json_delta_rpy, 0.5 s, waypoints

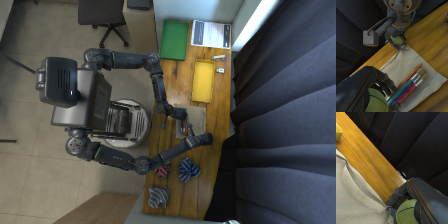R 708 -113 776, 11 4 -99, 94 31 12, 0, tips 16 44 122, 21 57 125, 4 53 124, -13 51 122, -28 54 109. L 529 -13 822, 3 -1 -100, -100 9 -4, 21, tips 15 -29 124, 21 -65 125, 4 -65 125, -13 -65 121, -28 -67 109. Base. Camera 467 -190 1922, -2 20 -98, 100 8 0

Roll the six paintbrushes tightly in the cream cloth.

{"right": {"position": {"x": 0.3, "y": 0.0, "z": 0.0}, "rotation": {"roll": 0.0, "pitch": 0.1, "yaw": 0.1}, "thumb": {"thumb_x": 1.2, "thumb_y": 13.6, "thumb_z": -6.1}, "index": {"index_x": -1.0, "index_y": -11.1, "index_z": -4.2}, "middle": {"middle_x": 0.3, "middle_y": -2.4, "middle_z": -1.8}, "ring": {"ring_x": 0.0, "ring_y": 0.6, "ring_z": 0.0}, "little": {"little_x": 0.1, "little_y": 0.4, "little_z": 0.0}}, "left": {"position": {"x": -17.9, "y": -7.8, "z": -30.6}, "rotation": {"roll": 0.4, "pitch": 0.3, "yaw": 2.5}, "thumb": {"thumb_x": -0.2, "thumb_y": -0.2, "thumb_z": 0.8}, "index": {"index_x": 0.0, "index_y": -0.1, "index_z": 0.0}, "middle": {"middle_x": 0.0, "middle_y": 0.4, "middle_z": 0.0}, "ring": {"ring_x": 0.0, "ring_y": 0.4, "ring_z": 0.0}, "little": {"little_x": 0.1, "little_y": -0.1, "little_z": 0.0}}, "base": {"forward": 0.2, "left": 0.0, "turn_left": 0.0}}
